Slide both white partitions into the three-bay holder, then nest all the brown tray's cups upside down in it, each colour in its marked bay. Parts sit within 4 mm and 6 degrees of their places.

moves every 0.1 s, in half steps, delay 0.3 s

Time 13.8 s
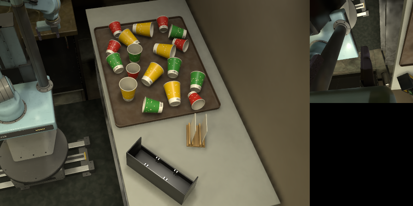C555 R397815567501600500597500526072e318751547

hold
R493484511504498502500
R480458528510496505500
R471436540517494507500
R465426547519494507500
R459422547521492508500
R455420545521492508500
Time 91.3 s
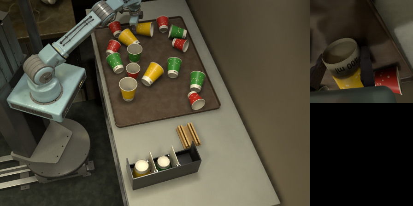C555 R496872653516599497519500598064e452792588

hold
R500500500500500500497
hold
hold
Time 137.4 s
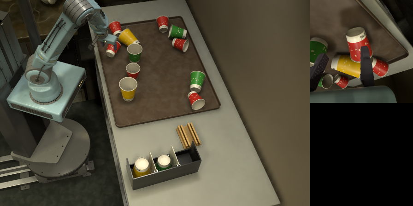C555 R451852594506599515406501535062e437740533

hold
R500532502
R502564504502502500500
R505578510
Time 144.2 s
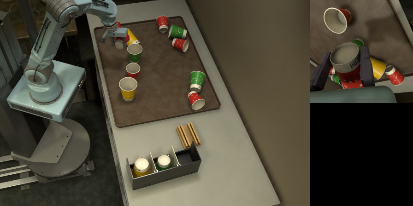C555 R472829564519595477404523516051e423732523

R571496378456488495500
R573496376456488497500
R573496376456490497500
R571496376456490497500
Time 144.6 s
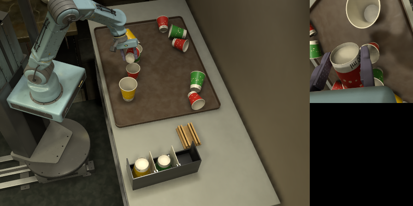C555 R486827537525583451404529500051e426733521

R571496378456490497500e547528484
R571496378456492499500
R571494376454494501500
R571494380454494501500
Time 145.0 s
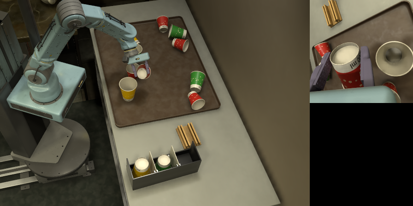C555 R501826511530564429405527484051e434738518

R569494381456494501500
R571494380456496503500
R570492383454498503500
R570494385456498503500e561562479
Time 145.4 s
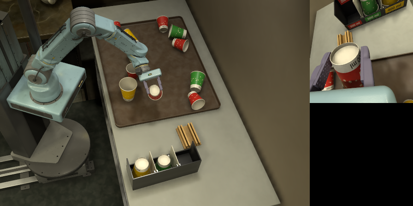C555 R516825484532538413405518473051e445746516

R569494381458498505500e560568471
R570494383466500505500e554568466
R564496395476500502500
R554498412486500501500
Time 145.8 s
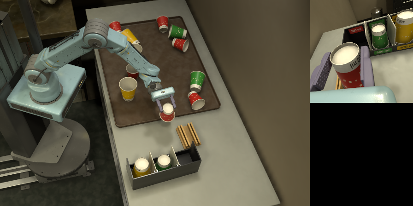C555 R531823459531511406405505470051e458759511

R541500433492498501500
R523498464
hold
hold
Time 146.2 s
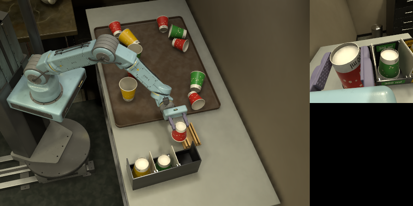C555 R542822440530500405405500470051e466770504

R500502500
hold
hold
R510502471
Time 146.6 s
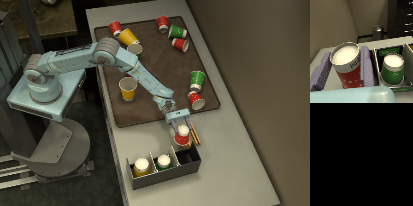C555 R543822438531499405405500469051e466771503

R518506443
R521520430
R520534442500500502500
R513560465e518554471
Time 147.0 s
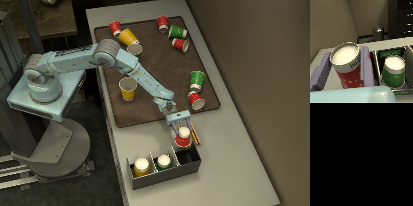C555 R545823432530499405405500470051e467774500

R505582486e521558482
R500588500e523558492
R500588502e524560496
R500584500e520560497
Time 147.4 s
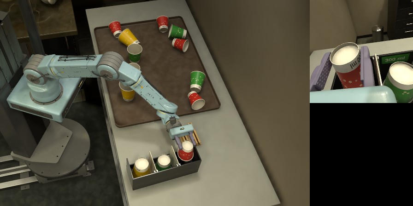C555 R547835424530500405405499470051e471785494

R500574502e516554497
R500554502
R500540500
R500520500
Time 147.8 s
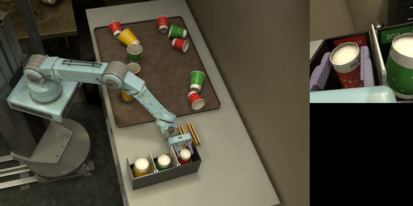C555 R548853424531500405405499469051e475798493

hold
hold
R500500500
R500500500500500500508
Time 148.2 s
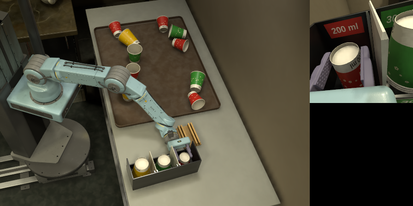C555 R548858424531500405405499469051e476802493

hold
hold
hold
hold
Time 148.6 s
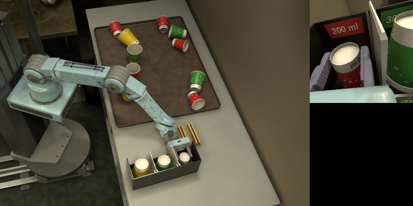C555 R548858424531500405405499469058e476802493

R496492498
R492480499
R491456509
R492434521
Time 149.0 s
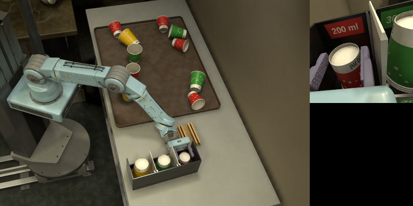C555 R547858424531500405405499469059e476801493

R492420527
R492424531e479434516
R500444558506498498500
R511468591514496497513
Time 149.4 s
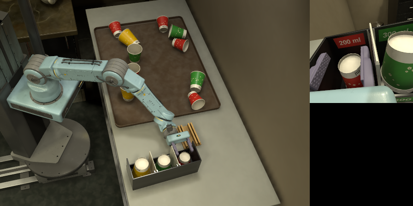C555 R545845428531500405405499469059e473789496

R519492617536492493500
R521512623557490488500e468444504
R521520627573490487500e469452484
R524526631577494488500e472466478
